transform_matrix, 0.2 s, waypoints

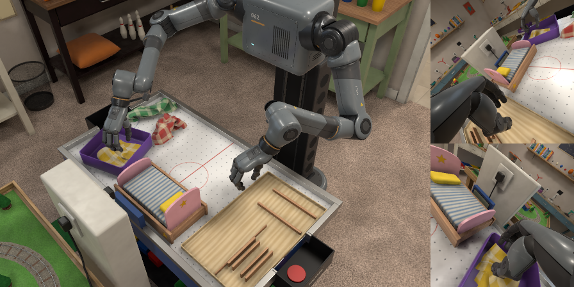R 655 -230 105, -2 4 -100, 95 30 -1, 39, tips 17 20 123, 26 76 125, 6 75 125, -15 75 121. L 515 232 148, 1 0 -100, -87 49 0, 30, tips 17 -24 123, 26 -70 124, 6 -70 124, -15 -70 121. Base. Camera 1134 753 1070, -50 -52 -69, -70 72 -4
right matrix: -0.298 0.954 -0.023 0.655 0.953 0.299 0.043 -0.230 0.048 -0.009 -0.999 0.105; gripper: 0.039; thumb: 0.017 0.020 0.123; index: 0.026 0.076 0.125; middle: 0.006 0.075 0.125; ring: -0.015 0.075 0.121
left matrix: -0.487 -0.873 0.007 0.515 -0.873 0.487 0.005 0.232 -0.008 -0.004 -1.000 0.148; gripper: 0.030; thumb: 0.017 -0.024 0.123; index: 0.026 -0.070 0.124; middle: 0.006 -0.070 0.124; ring: -0.015 -0.070 0.121
base: 0.000 0.000 0.000

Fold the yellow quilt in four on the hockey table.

right matrix: -0.302 0.953 -0.019 0.658 0.952 0.302 0.037 -0.229 0.041 -0.007 -0.999 0.087; gripper: 0.033; thumb: 0.017 0.026 0.123; index: 0.026 0.071 0.124; middle: 0.006 0.073 0.125; ring: -0.015 0.072 0.121
left matrix: -0.482 -0.876 -0.001 0.515 -0.876 0.482 0.002 0.232 -0.002 0.002 -1.000 0.148; thumb: 0.017 -0.023 0.123; index: 0.025 -0.070 0.124; ring: -0.014 -0.070 0.121
